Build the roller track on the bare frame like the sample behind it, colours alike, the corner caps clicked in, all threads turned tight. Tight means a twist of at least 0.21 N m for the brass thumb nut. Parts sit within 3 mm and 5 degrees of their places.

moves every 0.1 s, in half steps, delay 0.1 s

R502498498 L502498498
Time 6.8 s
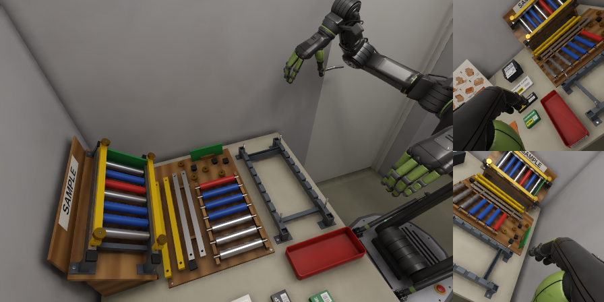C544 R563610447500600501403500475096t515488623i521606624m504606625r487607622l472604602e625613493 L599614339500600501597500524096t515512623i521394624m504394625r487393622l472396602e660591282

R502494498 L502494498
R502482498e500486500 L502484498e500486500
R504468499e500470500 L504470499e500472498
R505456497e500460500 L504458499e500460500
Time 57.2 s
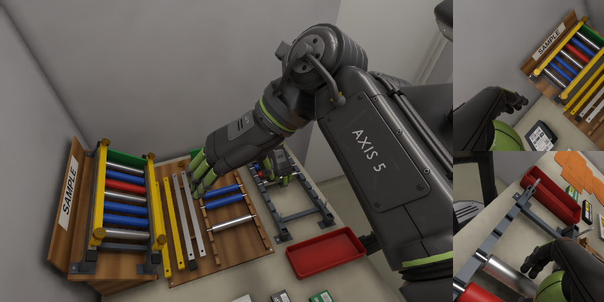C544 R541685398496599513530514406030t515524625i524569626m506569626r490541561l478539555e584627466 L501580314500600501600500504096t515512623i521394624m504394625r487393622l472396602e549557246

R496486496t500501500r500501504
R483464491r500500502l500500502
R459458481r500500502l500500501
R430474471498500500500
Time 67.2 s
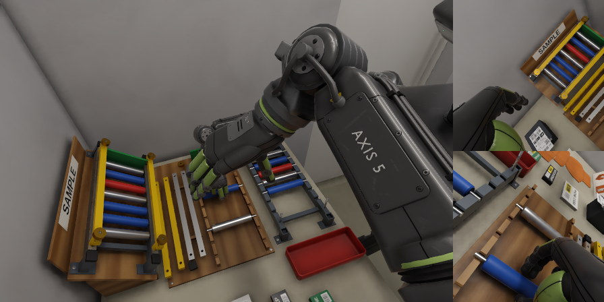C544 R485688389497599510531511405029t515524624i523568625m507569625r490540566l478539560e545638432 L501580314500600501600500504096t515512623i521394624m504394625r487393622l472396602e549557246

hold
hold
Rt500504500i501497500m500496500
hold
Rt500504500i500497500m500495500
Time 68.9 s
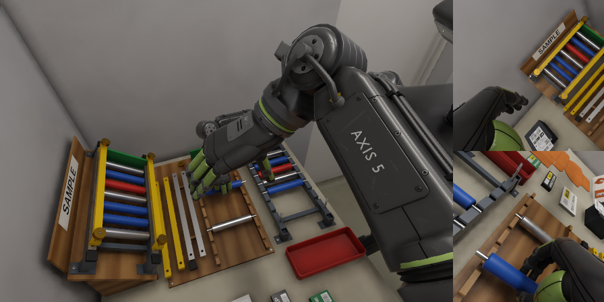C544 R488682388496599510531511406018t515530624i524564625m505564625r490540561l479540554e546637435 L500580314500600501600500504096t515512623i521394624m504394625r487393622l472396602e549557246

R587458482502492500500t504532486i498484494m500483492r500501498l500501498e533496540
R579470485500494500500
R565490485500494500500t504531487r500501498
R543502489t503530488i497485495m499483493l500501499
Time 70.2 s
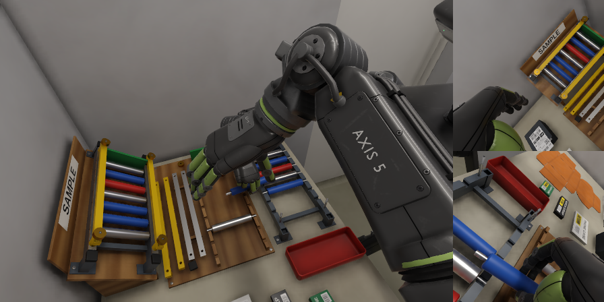C544 R511675383495599511538512408019t515530624i524564625m507564626r490543556l478542551e556638446 L501580314500600501600500504096t515512623i521394624m504394625r487393622l472396602e549557246

hold
B499503495
B497510481
B496519463
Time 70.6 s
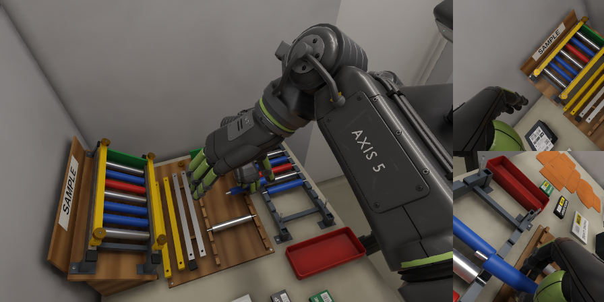C544 R511675384495599511538512408019t515530624i524564625m506563625r490543556l478542551e557638446 L500580314500600501600500503096t515512623i521394624m504394625r487393622l472396602e549557245

B495525452
R503496492 B495525452
B495519463
B498509482
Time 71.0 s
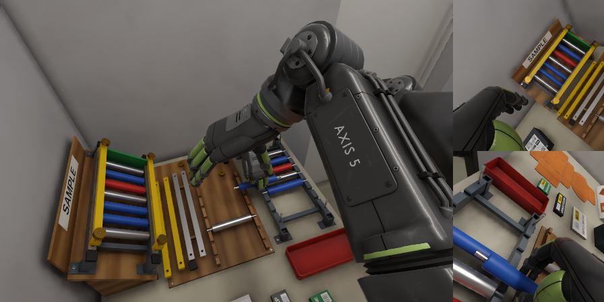C544 R520675386497599512526512404019t515530624i524564625m506563625r490543556l478542551e573638442 L501580319500600501600500490096t515512623i521394624m504394625r487393622l472396602e539557245

hold
hold
hold
hold
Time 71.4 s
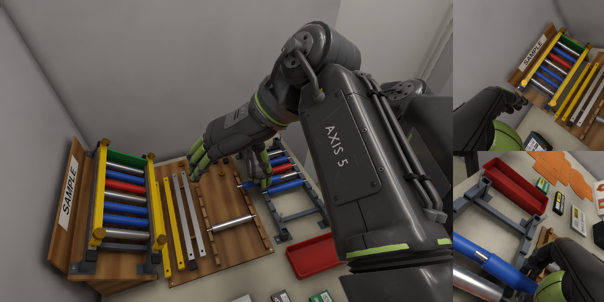C544 R522675387497599512523512403019t515530624i524564625m506563625r490543556l478542551e577638441 L500580320500600501599500487096t515512623i521394624m504394625r487393622l472396602e537557246

hold
hold
hold
hold
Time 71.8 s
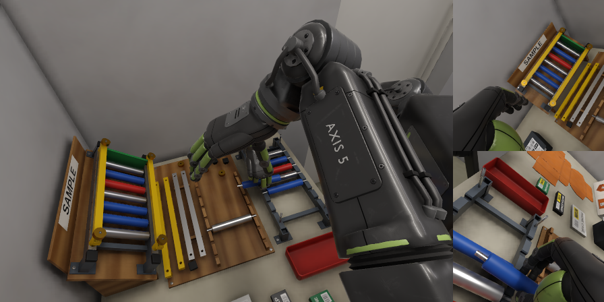C544 R522675387497599512523512403019t515530624i524564625m506563625r490543556l478542551e577638442 L501580320500600501599500487096t515512623i521394624m504394625r487393622l472396602e537557245

R533500490500498500500
R564502476502494500500
R587502469502492501500
R595504465502492501500 L505496497
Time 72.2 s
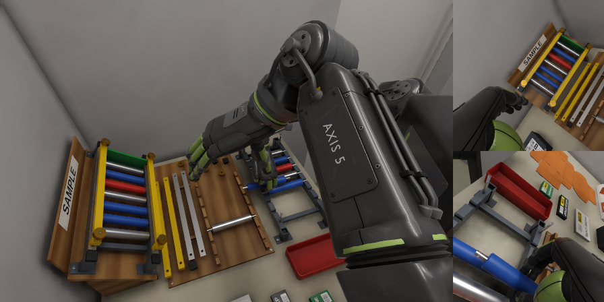C544 R528675385497599512525512404019t515530624i524564625m506563625r490543556l478542551e580638443 L500580321500600501599500487096t515512623i521394624m504394625r487393622l472396602e537557245

R581516468502494500500
R560526477500494498500
R532520488
hold
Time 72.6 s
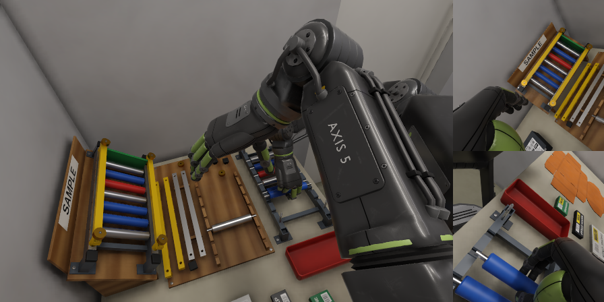C544 R546679379495599513530514406019t515530624i524564625m506563625r490543556l478542551e589640446 L501579321500600501599500487096t515512623i521394624m504394625r487393622l472396602e537557245

hold
hold
hold
hold
R502498500
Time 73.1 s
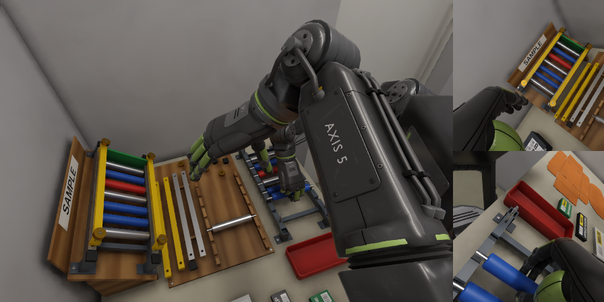C544 R547680379496599513530513406019t515530624i524564625m506563625r490543556l478542551e590640446 L500580321500600501599500487096t515512623i521394624m504394625r487393622l472396602e537557245

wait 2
R502508500
R502518500
R502522500
R501518498
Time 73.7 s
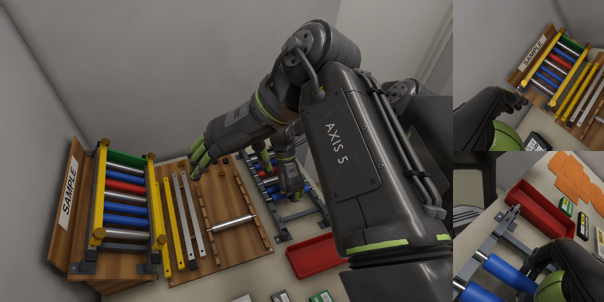C544 R547682379496599513530513406019t515530624i524564625m506563625r490543556l478542551e590640446 L500580321500600501599500487096t515512623i521394624m504394625r487393622l472396602e537557245

R501510498
Rt502529489i498486495
hold
hold
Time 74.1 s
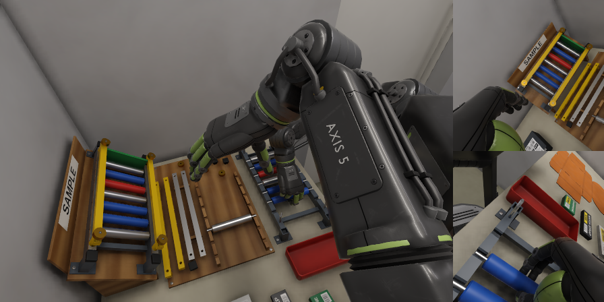C544 R547685378496599512530513406019t514530624i524564625m506564625r490543556l478542551e591641446 L500580321500600501599500487096t515512623i521394624m504394625r487393622l472396602e537557245

Rt501515496i499493498m500492497
Rt501500500i500500501m500499500
Rt500498500i500502500m500502500
Rt500496500i500504500m500504500
Ri500504499m500504499
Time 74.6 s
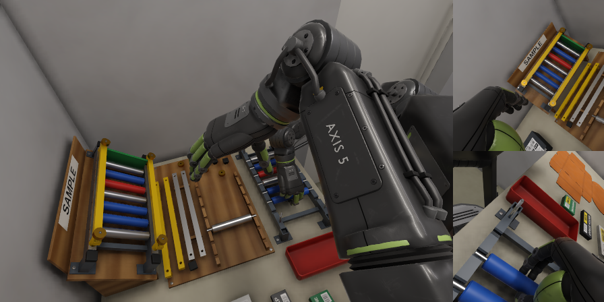C544 R547685378496599512530513406023t515527624i524566626m506566626r490543556l478542551e591641446 L500580321500600501599500487096t515512623i521394624m504394625r487393622l472396602e537557245

Rt500497500
Ri500501500m500501500r500499502l500499501
Rt500497500
Ri500499500l500500501
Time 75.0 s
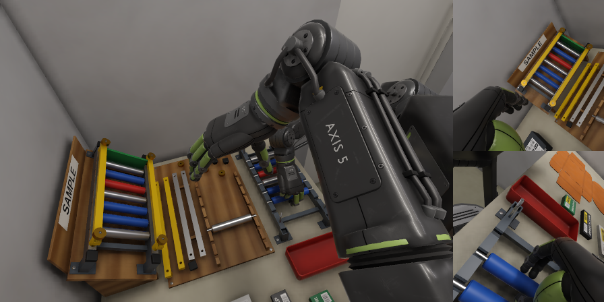C544 R547685379496599513530513406028t514526624i524569625m506569625r490542557l478541551e591641446 L500580321500600501599500487096t515512623i521394624m504394625r487393622l472396602e537557245

hold
R495484497t500497500
R484462492
R460458481500498500500t500499500r500500502l500500501
